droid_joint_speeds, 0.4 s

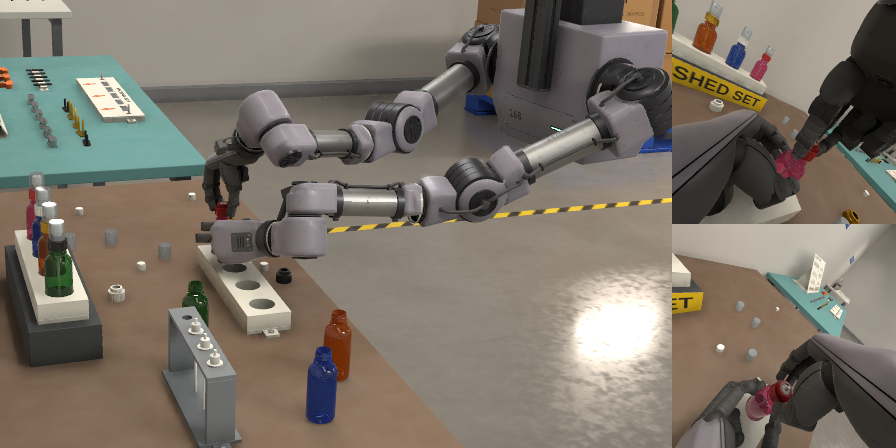R joints 66 -19 32 -45 -104 93, 679 -171 123, 0 0 -100, 10 -100 0, 27, tips 11 25 124, 22 68 125, 5 67 125, -12 43 56, -28 40 51. L joints 55 -19 38 57 -55 4, 679 -164 78, -26 -90 -34, -96 27 0, 31, tips 15 -24 124, 23 -70 125, 5 -71 125, -12 -43 56, -28 -40 51. Torso joints 387. Base. Camera 1513 1493 787, -51 -79 -35, -85 53 5

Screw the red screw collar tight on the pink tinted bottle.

[-0.43, -0.04, 0.85, -0.11, 0.28, -1.09, 0.61, 0.008, -0.004, 0.001, 0.000, 0.002, 0.000, 0.000, 0.008, 0.000, 0.000, -0.005, 0.020, 0.003, -0.006, 0.016, 0.00, 0.00, 0.00, 0.00, 0.00, 0.00, 0.82, 0.000, 0.000, 0.000, 0.000, 0.000, 0.000, 0.000, 0.000, 0.000, 0.000, 0.000, 0.000, 0.000, 0.000, 0.000, 0.000, 0.000, 0.000, 0.000]
